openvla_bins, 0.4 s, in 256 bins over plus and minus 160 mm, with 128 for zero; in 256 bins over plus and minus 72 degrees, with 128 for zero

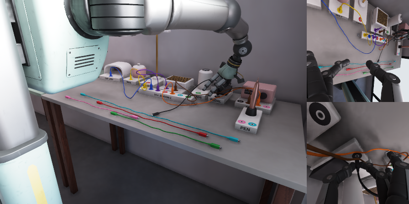R 335 -62 1003, -24 75 61, -87 11 -48, 4, tips 0 -13 143, 23 78 144, 0 9 146, -23 78 145. L -275 -264 1036, 56 76 34, 73 -26 -63, 40, tips 0 30 145, 23 -102 130, 0 -28 146, -23 -99 132. Base. Camera 1180, -1 -92 -39

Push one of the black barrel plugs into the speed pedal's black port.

128 138 131 128 128 128 1 128 128 128 128 128 128 128 128 128 128 128 128 128 128 127 128 128 128 81 128 128 128 128 128 128 128 128 128 128 128 128 128 128 128
